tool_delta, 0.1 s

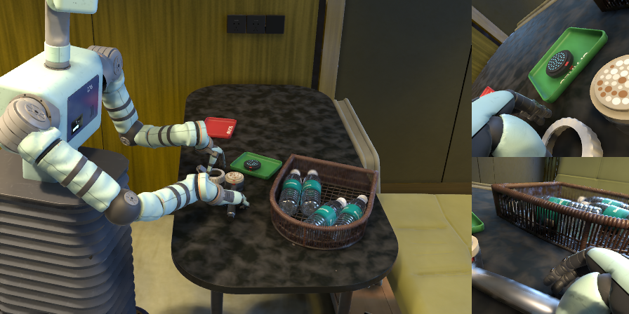R 18 1022 1573, 2 79 62, 100 0 -3, 43, tips 12 12 105, 18 66 105, 3 67 105. L -43 1008 1758, 0 100 0, -52 0 -85, 81, tips 13 9 104, 18 -87 105, 3 -87 105. Base. Camera 1041, 1 48 88, 100 -3 0

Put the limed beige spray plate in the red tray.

R518501513499507500501t500500500i500500500m500500500 L501500479500500500493t500496501i500505500m500504500 B500500500
